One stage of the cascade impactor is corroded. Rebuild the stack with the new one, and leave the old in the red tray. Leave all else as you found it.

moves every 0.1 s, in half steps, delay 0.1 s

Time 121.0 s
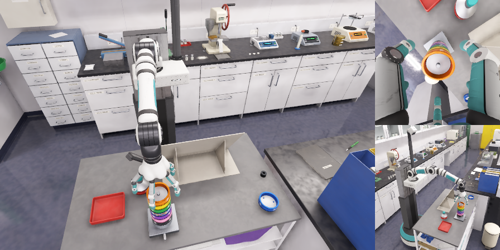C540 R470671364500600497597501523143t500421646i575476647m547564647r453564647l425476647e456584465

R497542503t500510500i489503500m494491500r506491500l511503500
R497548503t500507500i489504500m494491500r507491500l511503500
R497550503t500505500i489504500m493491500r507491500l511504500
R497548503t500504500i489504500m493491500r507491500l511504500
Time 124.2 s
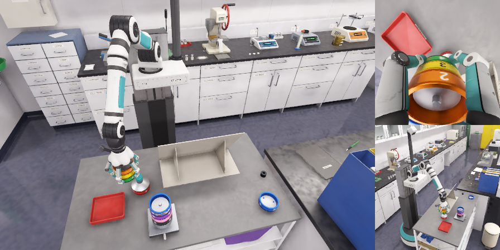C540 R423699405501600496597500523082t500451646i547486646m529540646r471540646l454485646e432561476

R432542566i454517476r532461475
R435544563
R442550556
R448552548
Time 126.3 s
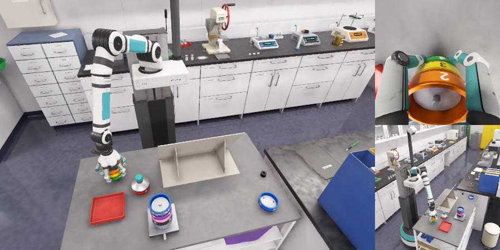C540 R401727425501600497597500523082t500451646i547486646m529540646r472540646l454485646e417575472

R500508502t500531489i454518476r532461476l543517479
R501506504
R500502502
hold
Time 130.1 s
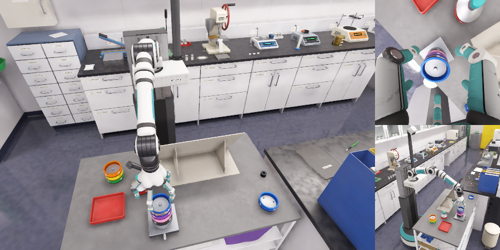C540 R469686366500600497597501523121t500431646i565479647m540555647r460555647l435479647e456588463

R512516491
R503508497
hold
hold
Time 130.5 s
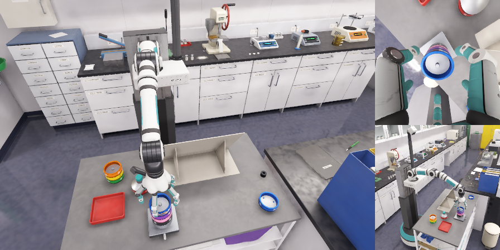C540 R471688364500600496597500523121t500431646i565479647m540555647r460555647l435479647e456592462

hold
hold
hold
R495498503
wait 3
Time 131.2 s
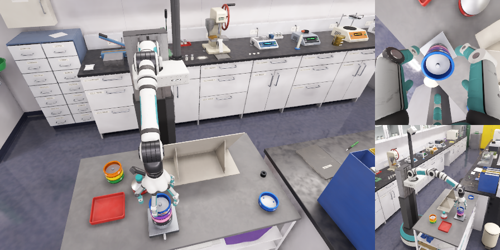C540 R470688364501600496597500523121t500431646i565479647m540555647r460555647l435479647e456592463

R498508500t500508500i498501500m498497500r502497500l503501500
R496520501t500511500i494502500m496494500r504494500l506502500
R497530503t500513500i491503500m494492500r506492500l509503500
R497536503i489503500m493491500r507491500l511504500
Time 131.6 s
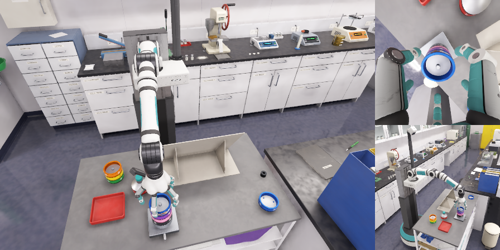C540 R470691364501600496597500523110t500440646i562480647m538552647r462552646l438480647e456595462

R499536502i489504500m493491500r507490500l511504500
R499532502t500502500i489504500m493490500r507490500l511504500
R499524502t500505500i489504500m493490500r507490500l511503500
R499516502t500508500i494502500m499499500r500499500l510503500
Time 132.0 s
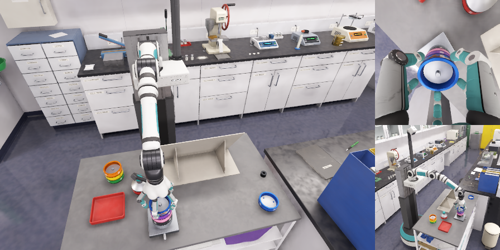C540 R470699364501600497597500523089t500446646i549484647m530542647r470542647l451484647e456600461

R497506503t500510500i500500499m501502500r499501500l500500499
Rt500506499i489503498m493491498r507491498l510503498
Rt500518495i469509490m481473490r520474490l529508490
Rt500529489i455514479m471459478r529460478l544513480
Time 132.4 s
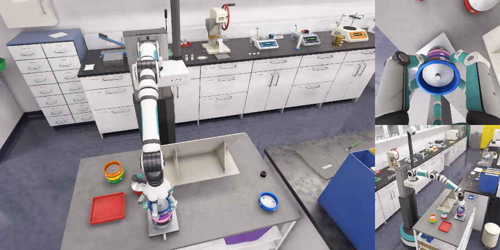C540 R470700364501600496597500523085t500451647i548485647m530542647r470541647l453485646e456601461

Rt500533487i452515476m470458475r530459475l547515476
R499488502r530461476
R497476503500498500500m471460476
R494456501l545516477
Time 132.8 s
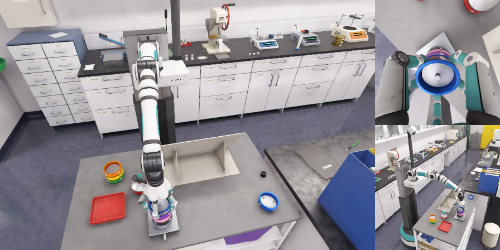C540 R470700364500600497597500523082t500451646i547485646m529540646r471539646l454485646e456600461

R489446505
R471452509500496500500
R448468515500492500500
R420486520500490500500
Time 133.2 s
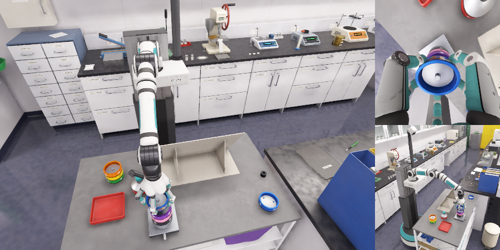C540 R466691365500600496596501526082t500451646i547485646m529540646r471539646l454485646e453590463

R403498526500488500500
R394508528500486500500
R393516526500486500500
R395528526500486500500
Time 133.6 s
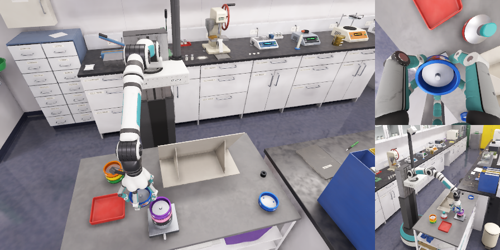C540 R445693370501600496594500535082t500451646i547485646m529540646r471539646l454485646e443584464

R398534527500488500500
R401542526500488500500
R405546525500488500500
R411550524500488500500
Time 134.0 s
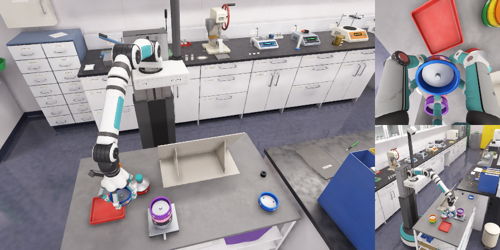C540 R423702375502600497590500544082t500451646i547485646m529540646r471539646l454485646e432587464

R419552522500490502500
R436550518500492502500i453516476r531462476l545517477
R456546513500494500500
R477532508498496500500
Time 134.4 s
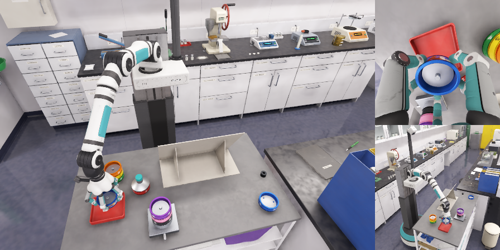C540 R407714379502600497586500551082t500451646i547486646m529540646r472540646l454486646e424596463

R489520505
R499506502
hold
hold
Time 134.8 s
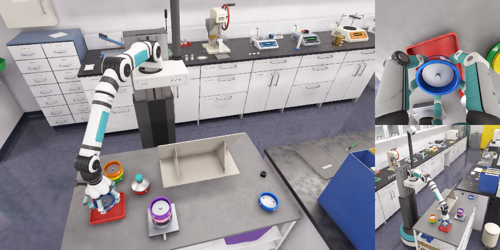C540 R405719379502600497586500552082t500452646i547486646m529540646r472540646l454486646e423598463

R501494504
R501496504
R501506504
R503518503
R503532505
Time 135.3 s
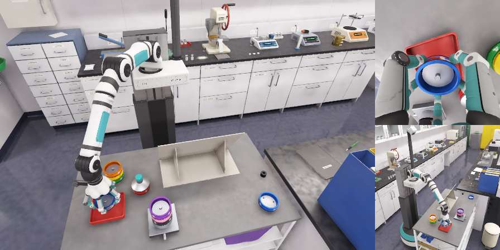C540 R405720379502600497586500552082t500452646i547486646m529540646r472540646l454486646e423600463

R503538505500502500500
R501532504
R500522502
R500512502
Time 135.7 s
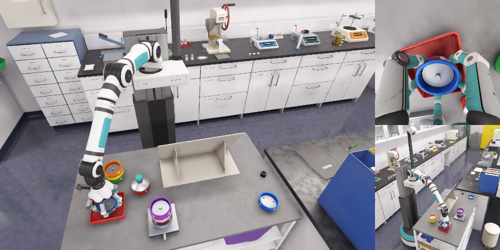C540 R405728380502600497586500551082t500452646i547486646m529540646r472540646l454486646e423606462

R500508502
Ri453516476m470461476
hold
hold
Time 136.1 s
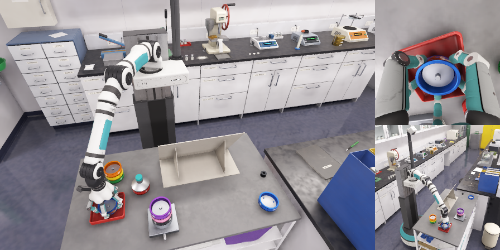C540 R405730380502600497586500551082t500452646i547486646m529540646r472540646l454486646e423608462

Rt500517495i474509492m483478492r517478492l525509492
R501498504t500499500i499500500m500499500r500499500l500500501
R501496504i500500501m500500501r500500501
R501492504i501500500r500501500l499500500
R501478504t500500499m499500500
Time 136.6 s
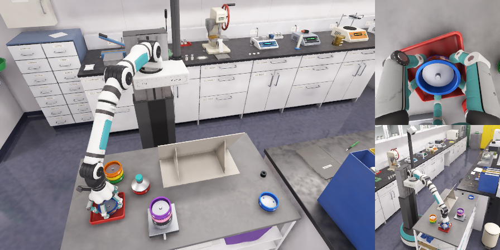C540 R405730380502600497586500551087t500449646i550485647m531542647r470542647l452485647e423607462

R500462502t500500499m500500499r500500499l500500499
R502442501t500496500i503499499m502503499r497503499l496499499
R508430500t500491501i507496500m505506499r494507500l491497500
R527428493498500500500t500489501i510495500m506508500r493509500l489496500
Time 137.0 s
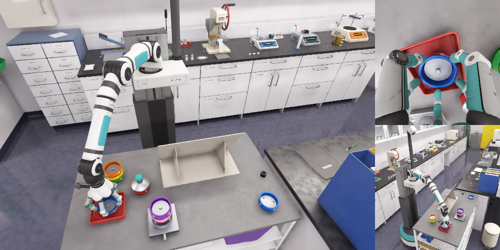C540 R405720380502600497586500551090t500447646i551485646m531543646r469543646l450485646e424597463

R548434486496500499500t500489500i511495500m507509500r493509500l489495500
R568438477494500499500t500490500i510497500m506508500r494508500l490496500
R584440473494500499500
R592442471494498499500i503499500
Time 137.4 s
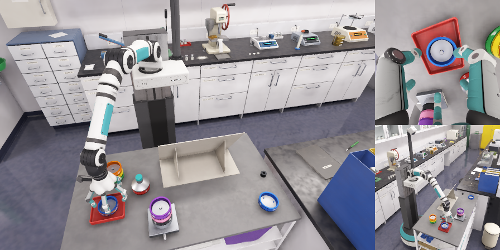C540 R417707375502600493586502551116t500434646i563480647m539553647r462554646l437480647e431586464

R593444469494500499500
R593446469496500499500
R593446469496500499500
R593448469
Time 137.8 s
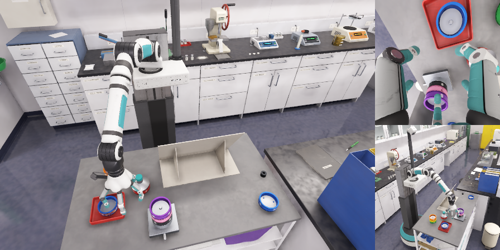C540 R437695368502599489586504551121t500431646i565479647m540555646r460555646l435479647e442582464

R593446469
R589448470
R584452471
R572458476
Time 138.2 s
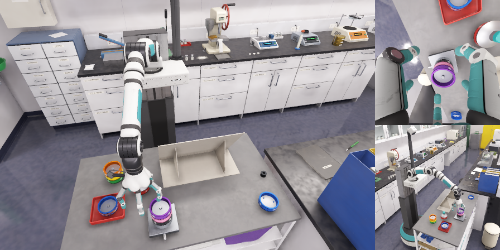C540 R458684361502599488586505551121t500431646i565479647m540555646r460555646l435479647e451585464

R557466482
R538476488
R523484494
R508492498
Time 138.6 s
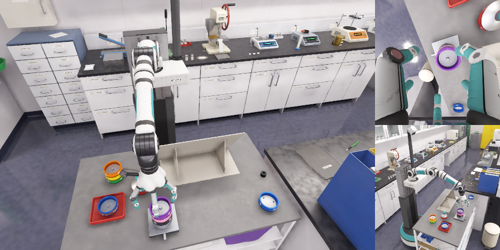C540 R469678357502599488586505551121t500431646i565479647m540555646r460555646l435479647e455589463

R500496502
hold
hold
hold
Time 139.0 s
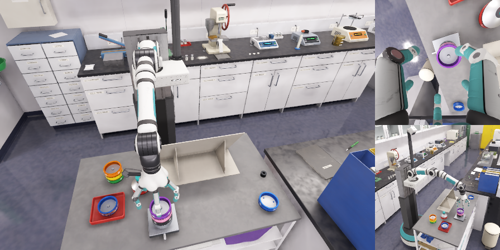C540 R470677357502599488586504551121t500431646i565479647m540555646r460555646l435479647e455590463

B500504500
B500511500
B500520500
B501529500
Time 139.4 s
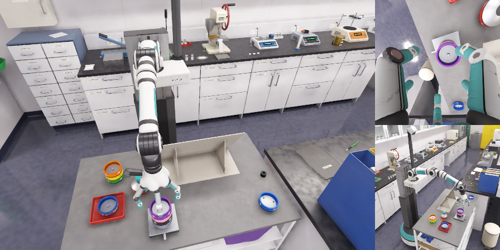C540 R473677358502599488586504551121t500431646i565479647m540555646r460555646l435479647e460590464

B501536499
B501543499
B501549500
B501555500
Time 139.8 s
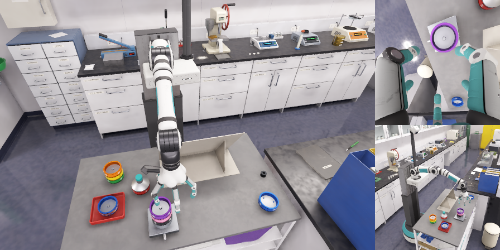C540 R491677362502599488586504551121t500431646i565479647m540555646r460555646l435479647e477590468

B501560499
B501564499
B502567499
B502570500
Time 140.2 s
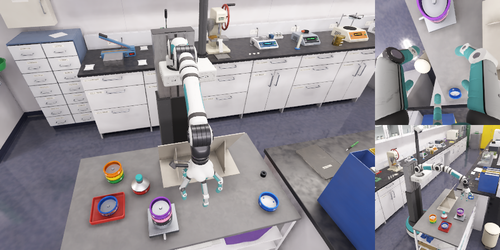C540 R518677368502599488586504550121t500431646i565479647m540555646r460555646l435479647e504590474

B501571500
B501571499
B502571499
B502569499
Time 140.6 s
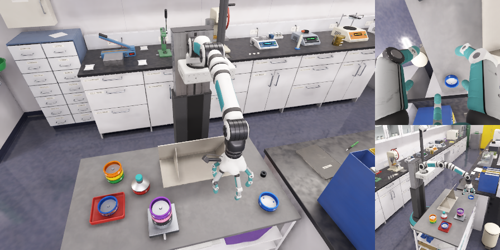C540 R548677374502599488586504550121t500431646i565479647m540555646r460555646l435479647e534590480

B501566500
B501562500
B501557499
B501552499
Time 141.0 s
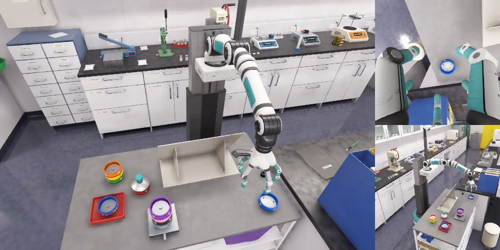C540 R574677380502599488586505550121t500431646i565479647m540555646r460555646l435479647e560590486

B501546500
B501540500
B501532500
B500524500
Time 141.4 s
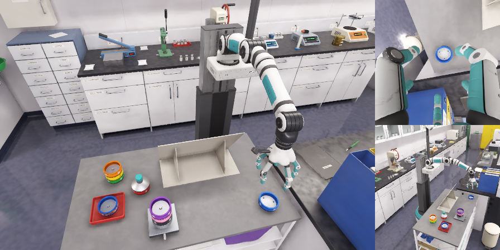C540 R591677383502599488586505550121t500431646i565479647m540555646r460555646l435479647e577590489

B500516500
B500508499
hold
hold
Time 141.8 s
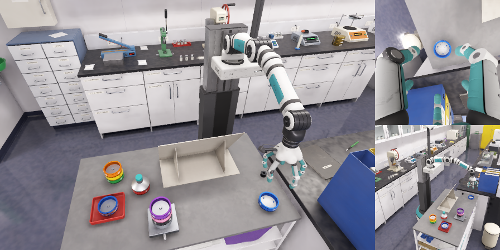C540 R595677384502599488587504550121t500431646i565479647m540555646r460555646l435479647e581590490

hold
hold
hold
hold
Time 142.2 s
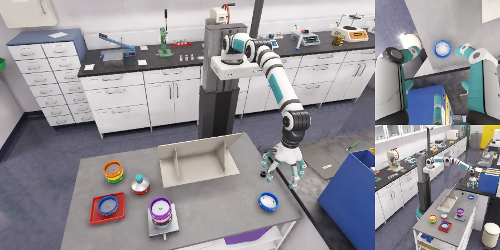C540 R595677384502599488587504550121t500431646i565479647m540555646r460555646l435479647e582590490

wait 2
R499502502
R499512502e500520498
R499524502e500534498
R499536502e500544498
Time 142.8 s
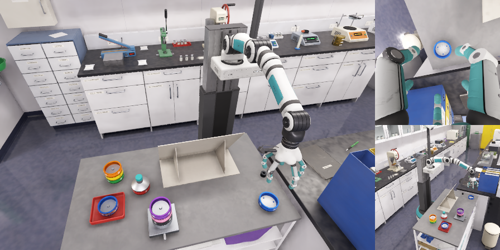C540 R595680384502599488587504550121t500431646i565479647m540555646r460555646l435479647e582593490

R499542502e500546498
R499540502e500544498
R499534504e500540500
R499532504e500542500
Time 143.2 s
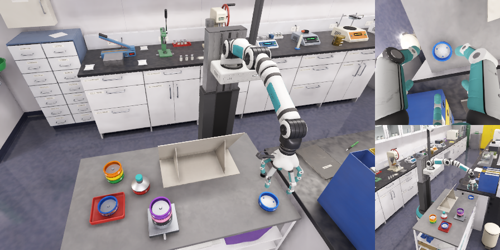C540 R595689384502599488587504550121t500431646i565479647m540555646r460555646l435479647e582601490

R499538502e500548498
R499536502e500546498
R497534503e500544498
R497536503e500546500
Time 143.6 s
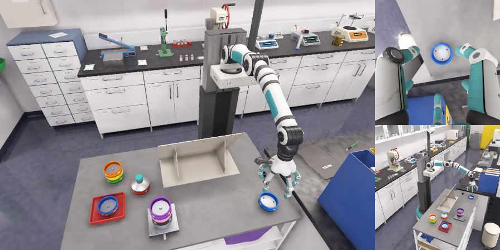C540 R595697384502599488587504550121t500431646i565479647m540555646r460555646l435479647e582609490

R499540502e500548498
R499534502e502542500
R499532502e500542500
R499536502e500546500
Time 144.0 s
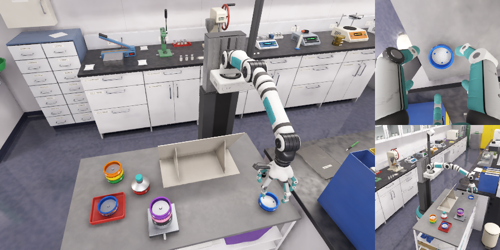C540 R595705384502599488587504550121t500431646i565479647m540555646r460555646l435479647e582617490

R499536502e500546500
R499536502e500546500
R499538502e500548500
R499536504e500546500
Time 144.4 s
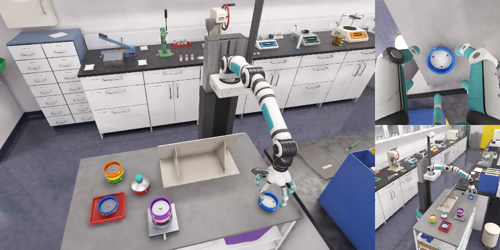C540 R595714384502599488587504550121t500431646i565479647m540555646r460555646l435479647e582627490

R499526502e500540500
R499512502e500526500
hold
hold
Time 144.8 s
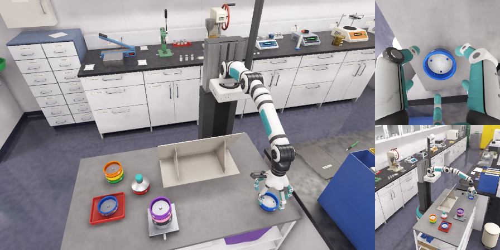C540 R595719384502599488587504550121t500431646i565479647m540555646r460555646l435479647e582631490

hold
hold
hold
R499510502t500507500i497501500m498497500r502497500l504501500
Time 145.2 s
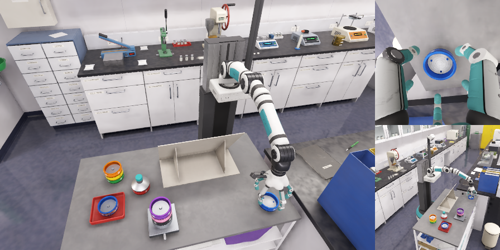C540 R595719384502599488587504550121t500431646i565479647m540555646r460555646l435479647e582631490

R499522502t500510500i493502500m495494500r504494500l507502500
R499530502502500501500t500512500i490503500m494491500r506491500l510503500
R499534502504500501500t500509500i489503500m493490500r507490500l511503500
R499536502i489504500m493490500r507490500l511504500
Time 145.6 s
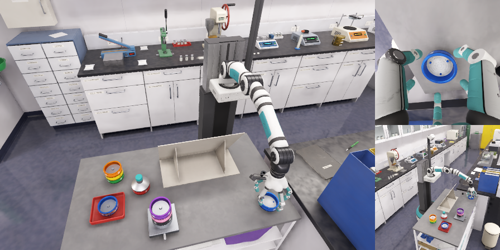C540 R595724384501599489587504550103t500442646i558481647m535548646r465549646l443481646e582637489

R497532503t500503500i489504500m493490500r507490500l511504500
R499524502500500500500t500505500i489504500m493491500r507490500l511504500
R499516502t500508500i495501500m500501500r500499500l505501500
R499510502t500510500i501500500r499501500l499500500
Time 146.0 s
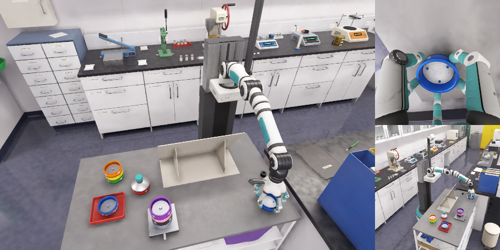C540 R595730384501600490586504550086t500448646i549484647m530541647r470540647l452484647e582641488

Rt500508499i486505497m491488497r509489497l514505497
Rt500520494i468511489m479470489r522471488l532511489
Rt500531488i454515477m470458476r531459476l546515477
R499498502t500532487i453516476m469459475r531459475l546516476
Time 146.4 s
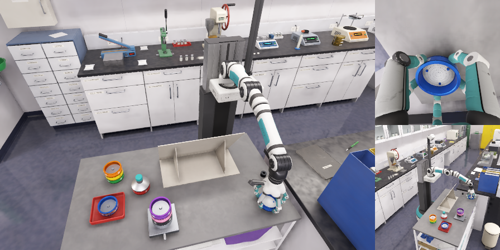C540 R595731384501600491587504550083t500452646i547484646m530540646r470540646l454485646e582642488

R499492502m469460476e500502498
R499480502i454517477e500488500
R499464502r531461476e501474498
R499450502l545517477e501464498
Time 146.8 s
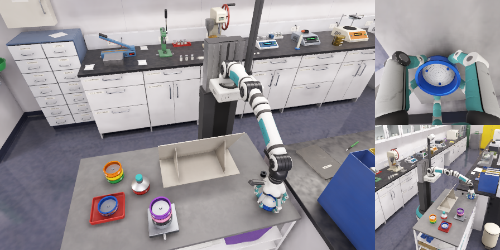C540 R595729384501600491587504550082t500452646i546485646m530540646r470539646l454485646e582638488

R499444502e500460500
R499450502e501466498
R499456502e500470498
R499458504e501468498
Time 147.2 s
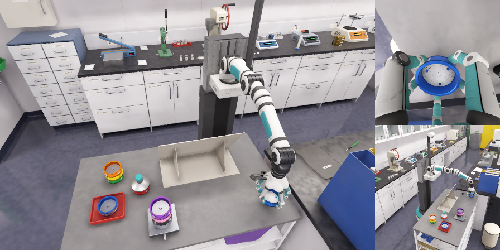C540 R595719384501600490586504550082t500452646i546485646m530540646r470540646l454485646e582629489

R499456502e500468500
R499456502i455517477m469461477r532461476e500470498
R497454505e501466498
R499460504e500470498
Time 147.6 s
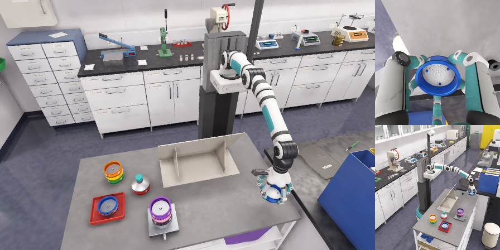C540 R595710384501600490586504550083t500453646i546485646m530540646r470540646l454485646e582620489

R499460502e500472498
R499454502e500468498
R499452502e500466500
R499454504e502466500
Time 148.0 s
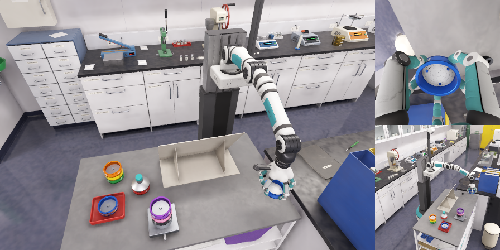C540 R595702384501600490586504550083t500453646i546485646m530540646r470540646l454485646e582612489

R499456504e500468500
R499460504e501472498
R497462505e501472498
R497462503t500530488i455518477r532462476l544518477e500474498
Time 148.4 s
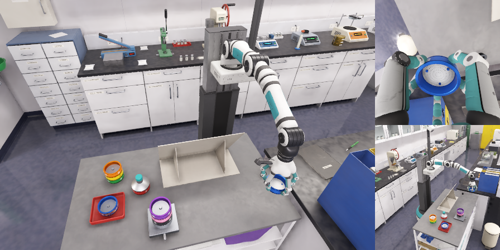C540 R595694384501600491587504550083t500453646i546485646m530540646r470540646l454485646e582603489

R499470502e500482498
R499484504
hold
hold
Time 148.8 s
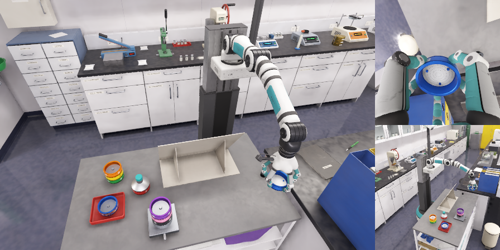C540 R595690385501600491586504550083t500453646i547485646m530541646r471540646l454486646e582600488

hold
hold
hold
Rt500529489i456519477m468462476 B500497500
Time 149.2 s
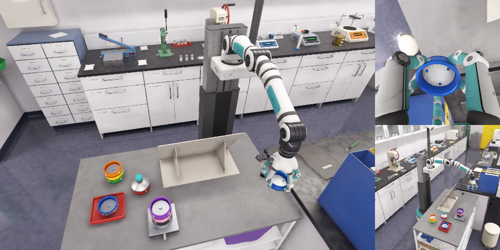C540 R595690384501600490587504550083t500453646i547485646m530541646r471540646l454486646e582600489

B500490500
B499482500
B499474500
B499466500
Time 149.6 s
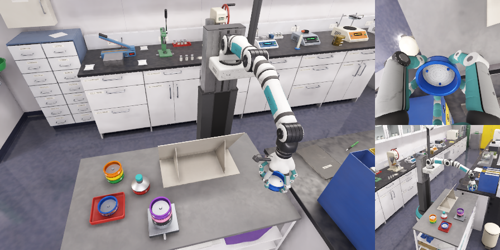C540 R588690383501600490586504550083t500453646i547485646m530541646r471540646l454486646e575600487

B499459500
B499453500
B499447500
B498442500
